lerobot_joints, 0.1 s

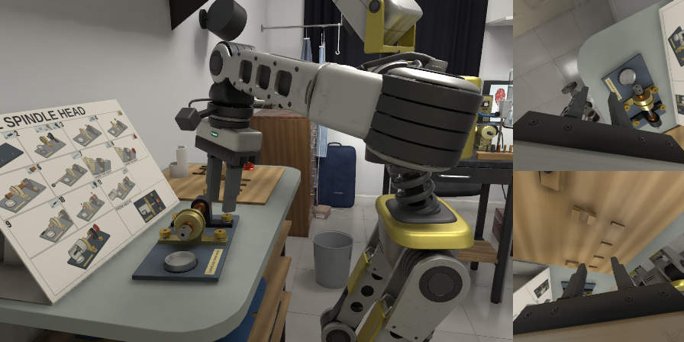R joints 68 59 -65 86 -75 92 88, 449 -282 958, -14 42 -89, -89 -45 -7, 44. L joints 91 81 -78 128 -88 95 93, 351 320 1031, 15 1 -99, 72 -69 10, 37. Torso joints 424. Base. Camera 216 874 1229, 13 -96 -26, -99 -13 -2
{"right_j1.pos": 68.3, "right_j2.pos": 59.3, "right_j3.pos": -65.4, "right_j4.pos": 86.2, "right_j5.pos": -74.9, "right_j6.pos": 92.0, "right_j7.pos": 87.6, "right_grip.pos": 40, "left_j1.pos": 90.8, "left_j2.pos": 81.3, "left_j3.pos": -77.7, "left_j4.pos": 127.8, "left_j5.pos": -88.3, "left_j6.pos": 94.6, "left_j7.pos": 92.8, "left_grip.pos": 34, "t1.pos": 424.2, "forward.pos": 0.0, "left.pos": 0.0, "turn_left.pos": 0.0}

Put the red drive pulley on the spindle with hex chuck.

{"right_j1.pos": 69.8, "right_j2.pos": 62.0, "right_j3.pos": -65.6, "right_j4.pos": 80.2, "right_j5.pos": -77.8, "right_j6.pos": 98.0, "right_j7.pos": 74.9, "right_grip.pos": 40, "left_j1.pos": 90.8, "left_j2.pos": 81.1, "left_j3.pos": -77.7, "left_j4.pos": 127.5, "left_j5.pos": -88.0, "left_j6.pos": 94.8, "left_j7.pos": 92.9, "left_grip.pos": 34, "t1.pos": 424.2, "forward.pos": 0.0, "left.pos": -0.1, "turn_left.pos": 0.0}
